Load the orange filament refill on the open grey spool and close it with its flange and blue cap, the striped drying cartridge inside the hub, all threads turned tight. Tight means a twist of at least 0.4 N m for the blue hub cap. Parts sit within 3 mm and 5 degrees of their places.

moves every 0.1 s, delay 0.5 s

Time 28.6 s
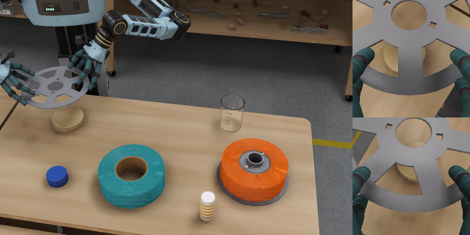C543 R375728534566574515523500403087t519446632i519550633m481570629r481437631e304724583 L417728549440574468454501589085t519551632i519451633m481432629r481563630e500719614

hold
hold
hold
hold
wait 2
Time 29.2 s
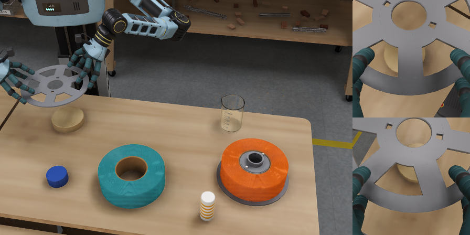C543 R375727534566573515523500403087t519446632i519550633m481570629r481437631e304724583 L417727549440574469454501589085t519551632i519451633m481432629r481563630e500719613

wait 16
B500502499
B500505498
B500510495
B500516493
B500521490
B499526488
B499530486
B500535484
B500539482
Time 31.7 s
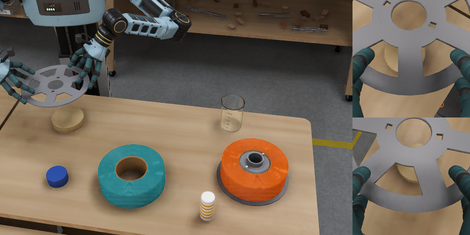C543 R376727534566573515522500402087t519446632i519550633m481570629r481437631e307724584 L418727548440574469455501589085t519551632i519451633m481432629r481563630e503719612

B500543480
B500547478
B500551476
B500555475
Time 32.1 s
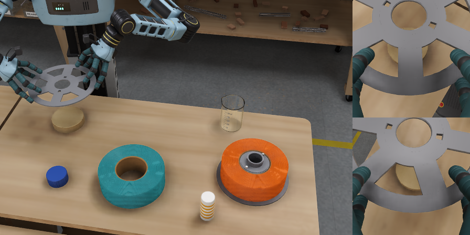C543 R382727535567573513519500402087t519446632i519550633m481570629r481437631e313724587 L424727549439574471458501591085t519551632i519451633m481432629r481563630e510719610

B500558474
B500561472
B500563470
B501566469
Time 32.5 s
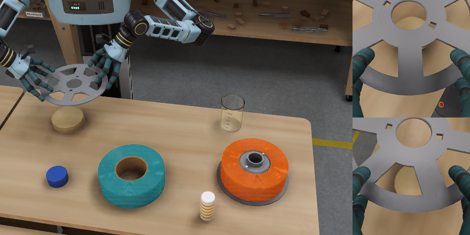C543 R394727538567573508512500401087t519446632i519550633m481570629r481437631e331724595 L437727548437574475464501593085t519551632i519451633m481432629r481563630e529719603

B501568469
B501569468
R504499501 B500570468
B500571467
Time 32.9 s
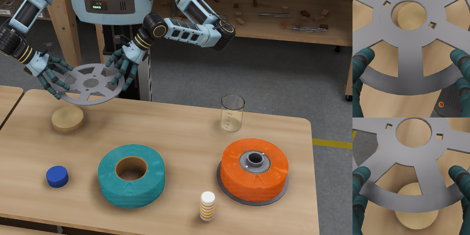C543 R407727539568573504506500400087t519446632i519550633m481570629r481437631e346724600 L451727547436574479470501595085t519551632i519451633m481432629r481563630e544719596

B501572467
B501572466
B501572467
B500571467
